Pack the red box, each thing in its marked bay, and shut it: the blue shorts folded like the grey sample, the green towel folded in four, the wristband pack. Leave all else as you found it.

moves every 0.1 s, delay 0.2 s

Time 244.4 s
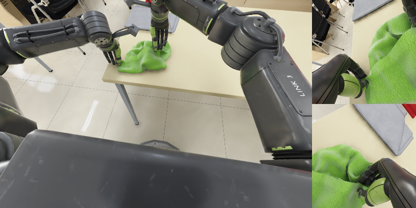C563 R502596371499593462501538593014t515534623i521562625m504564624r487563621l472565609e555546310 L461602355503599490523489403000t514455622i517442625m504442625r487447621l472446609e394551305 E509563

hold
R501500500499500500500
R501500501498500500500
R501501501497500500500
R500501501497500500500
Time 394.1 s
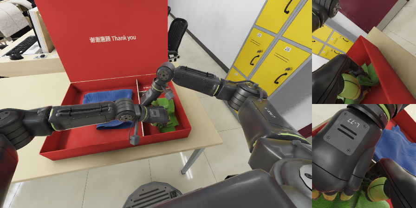C549 R499622344523597505405524480002t516542623i519560627m503558627r487551622l472552609e578575322 L508623325514596524402518488004t514468625i522449626m505447626r488452622l473448608e407568287 E484549

R500499499500500501500t498490501i500502499m501503499r500506500l500508500
R500498499t498492500i500503499m500503499r500504500
R501498499500500501500t498492500i500504500m500504500r500505500l500505500
R501498499500500501500t500498500
R500499499500500501500t500501500
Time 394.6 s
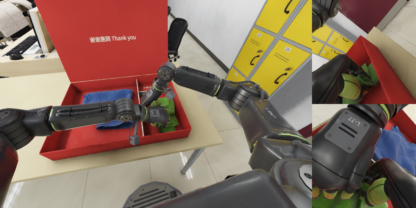C549 R499622345522598505405522479019t515529625i521562625m504563625r487562622l473565609e579575322 L508623324514596524402518488004t514468625i522449626m505447626r488452622l473448608e407568287 E484549

R500499499
hold
hold
hold
R499496499i500501500l500501500
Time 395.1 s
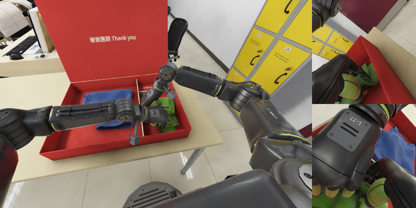C549 R499621345520598505404521479023t515528624i521565625m504566625r487566622l473568609e580575321 L508623324514596524402518488004t514468625i522449626m505447626r488452622l473448608e407568287 E484549

R499492500500500501500t500498500i500503500m500502500r500502500l500503500
R499488500500500502500
R500485500499500502500t501496500i500504500m500504500r500504500l500504500
R499482500499500503500
R499482501499500503500t500496500i500504500m500504500r500504500l500504500e502490502
R499483502499500502500t500497500r500503500e501491502
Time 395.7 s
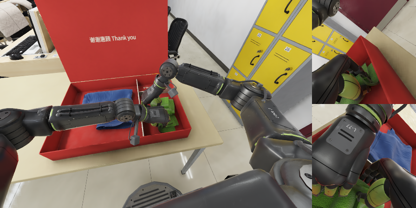C549 R499617345518598504404518479028t515526624i521568625m504568625r487568622l473571609e581574322 L508623324514596524402518488004t514468625i522449626m505447626r488452622l473448608e407568287 E484549

R499485503500500502500t500496500i500504500m500504500r500504500l500504500
R499486505500501501500
R499487507500502499500t500496500i500503500m500503500r500503500l500503500
R498488510500502499500m500502500r500502500
R498488512501502499500t500497500i500503500m500503500r500503500l500503500
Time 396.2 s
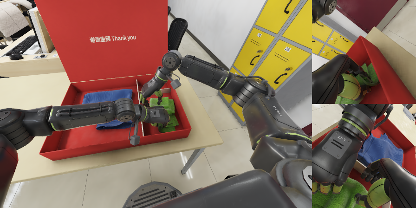C549 R499609347514599503403514480038t515520624i521574625m504574625r487574622l473576609e581570322 L508623324514596524402518488004t514468625i522449626m505447626r488452622l473448608e407568287 E484549

R500489515501502499500
R500490517500502499500t500497500i500503500m500503500r500503500l500503500
R499492516500502499500
R499494514501502499500t500498500m500502500r500502500l500502500
R499496511501501499500
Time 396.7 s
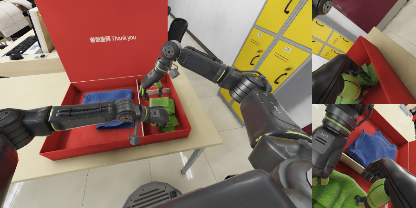C549 R499603355516599502403516484046t515517624i521578625m504578625r487578622l473580609e577567324 L508623324514596524402518488004t514468625i522449626m505447626r488452622l473448608e407568287 E484549

R499497507500501499500
R500498503
R500499500
hold
hold
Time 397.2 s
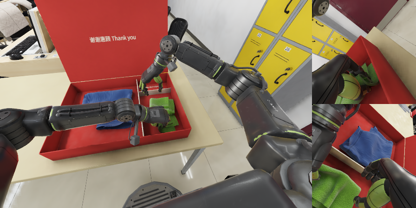C549 R499602360517598502403517486049t515515624i521579625m504580625r487580622l473582609e574565326 L508623324514596524402518488004t514468625i522449626m505447626r488452622l473448608e408568287 E484549

R499503500m500499500
R498507502501501499500t500502500m500499500r500499500l500499500
R496511503501502499500t500501500i500499500
R495513503500502499500i500500501r500498500l500498500
R496515503500502498500t500505500i500497500m500499500
R497515503501502498500t500501500i499500500m500499500r500498500l500498500
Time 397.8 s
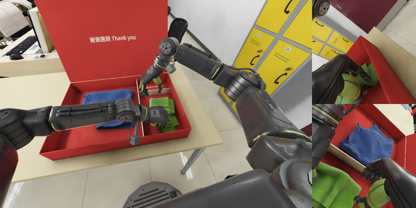C549 R498604361518598503403518487048t515515624i521579625m504579625r487579622l473581609e573566326 L508623324514596524402518488004t514468625i522449626m505447626r488452622l473448608e407568287 E484549

R498516502501502499500t500506500i500497500m500498500
R498516501t500499500i500499500
R498516501
R499516500
R499516500e499505499
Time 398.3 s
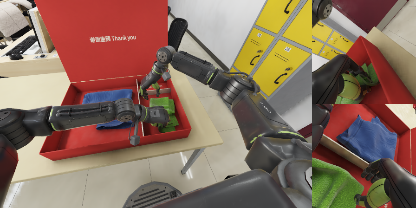C549 R497614363520598502403520491041t515520624i521576625m504577625r487577622l473579609e571570325 L508623324514596524402518488004t514468625i522449626m505447626r488452622l473448608e408568287 E484549

R499515500e500503499
R499512499e498504500
R500508499
hold
hold
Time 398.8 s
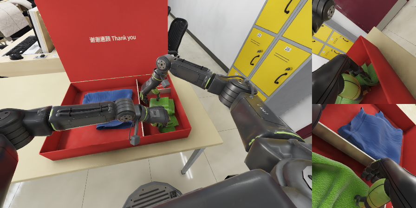C549 R497622363520598502403521491044t515517624i521576625m504577625r487577622l473579609e571573325 L508623324514596524402518488004t514468625i522449626m505447626r488452622l473448608e408568287 E484549

hold
R499499499
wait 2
R500500499
R500501499
R500502499
R500502499
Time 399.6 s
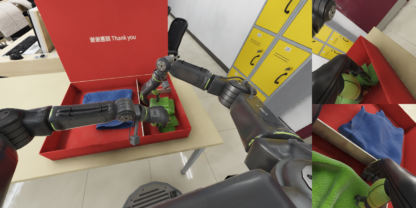C549 R497624364520598502403520491044t515517624i521576625m504577625r487577622l473579609e571573325 L508623324514596524402518488004t514468625i522449626m505447626r488452622l473448608e408568287 E484549

R500501499
R500501499
R500502499
hold
hold
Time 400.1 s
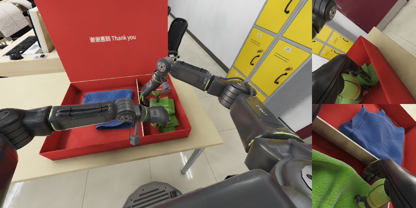C549 R497625364520598503403520491043t515518624i521576625m504577625r487577622l473579609e571574325 L508623324514596524402518488004t514468625i522449626m505447626r488452622l473448608e408568287 E484549

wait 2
R501500499t500499500
R501501499
R500501499500501500500
hold
Rt501498500i500501500
hold
R501501499
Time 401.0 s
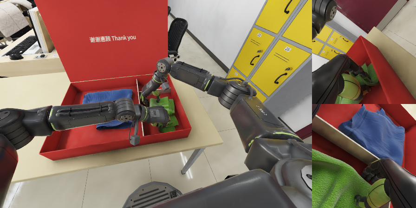C549 R497625364520598502403521491044t515517624i521576625m504577625r487577622l473579609e571574324 L508623324514596524402518488004t514468625i522449626m505447626r488452622l473448608e408568287 E484549

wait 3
R502502499500500498500t500502500i500499500m500499500r500494500l499494500
R503502500500500496500t501511499i500495500m500497500
R504502500500500496500t502522496i499488499m500494499
R504502500500500496500t502525493i499486497m500493498r500498500l500498500
R503501499500499496500t503531489i499482495m500489497r500496500l500496500
R501501499501499496500t503525490i500485496m500490498r500495500l500494500
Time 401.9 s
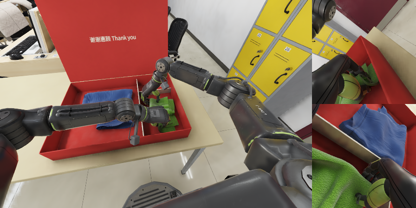C549 R498625364524597502403524491032t515526623i521571625m504574625r487571622l472573609e570574325 L508623324514596524402518488004t514468625i522449626m505447626r488452622l473448608e408568287 E484549

R501501499501500496500t502517494m500492499r500494500l500494500
R501501499500500496500t501514495r500495500l500495500
R501501499500500496500t500512496i500490498m500495500r500495500l500495500
R502501499501500496500t500509497i500492499m500496500r500496500
R502501499501500497500t500508498r500497500l500497500
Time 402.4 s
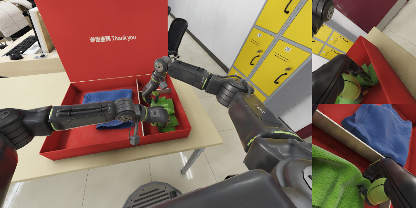C549 R500626364530595503405530491008t517540620i521563623m504564623r487565622l472567609e568572326 L508623324514596524402517488004t514468625i522449626m505447626r488452622l473448608e408568287 E484549

R502502499500500497500t500509497i500491498m500496499r500497500l500497500
R503502499500500496500m500495499
R503502500501500496500t500512495i500489497r500498500l500498500
R502502500501500496500t500518493i499487496m501493498
R502501499500500496500
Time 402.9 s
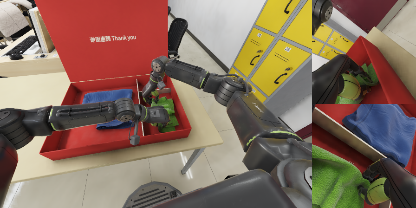C549 R500626364536593503407536491008t517539622i521562625m504563624r487559622l472561609e567571326 L508623324514596524402518488004t514468625i522449626m505447626r488452622l473448608e408568287 E484549

R502501499t500517493r500499500l500499500
Rr500498500
Rt500514495i500489497l500498500
Rt500512496m500495499l500499500
Rt500514495
R502502500t501520491i500486495m500493497r500499500l500499500
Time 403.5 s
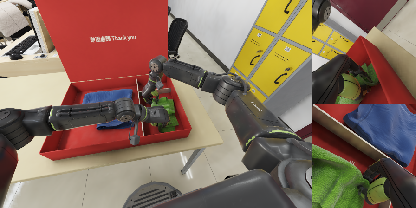C549 R501626364540591503409541491007t517540622i520562625m504561625r487557622l472559609e565571327 L508623324514596524402518488004t514468625i522449626m505447626r488452622l473448608e408568287 E484549

R503502500t501524489i500483494m500492497r500498500
Rt502528486i499480493m500490496
R503502499t502529485i499480492
R503502499501500499500t502530484i499480492m501490496l500499500
R503502500i500479492m501490496r500499499
Rm501489496r500498499l500499500
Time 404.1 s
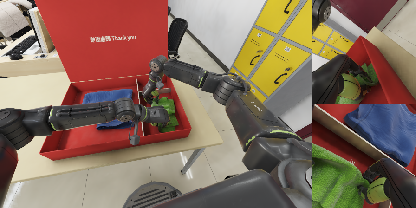C549 R501626364540591504409541491005t517540622i520561625m503560625r487556622l473557609e566571327 L508623325514596524402518488004t514468625i522449626m505447626r488452622l473448608e408568287 E484549

Rt502531484l500499500
Ri498479491l500499500
R502502499m500489495r500498500l500498500
Rt502532483i497478491
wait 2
Rt503532483
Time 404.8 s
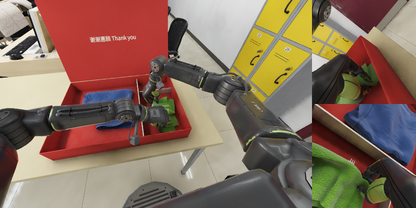C549 R502626364541591504409541492005t517540623i520560626m503559625r487554622l473555609e566571327 L508623324514596524402518488004t514468625i522449626m505447626r488452622l473448608e408568287 E484549

Rm502489495
R501501500
R501497501500500501500 L500498499499500501500
R502492501500500502500 L501495499
R502485501500499502500 L503490500498500500500
R502479500500498503500r500499500 L505485499
R503475500500498504500 L505482499498500500500
